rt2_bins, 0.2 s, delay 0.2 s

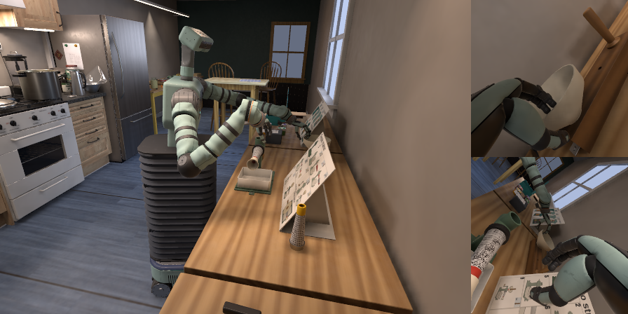R 385 -337 266, 32 17 -93, 48 82 32, 35, tips 12 15 104, 20 64 106, 6 63 105. L 700 111 123, 29 -26 -92, -69 61 -39, 37, tips 12 -14 104, 20 -64 105, 5 -64 105. Base. Camera 186 -1373 598, 7 93 -37, 100 -6 2

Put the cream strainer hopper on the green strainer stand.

0 128 128 128 128 128 128 143 128 128 128 128 128 128 128 128 128 128 128 129 128 128 126 157 128 123 128 128 132 128 129 133 128 128 128 128
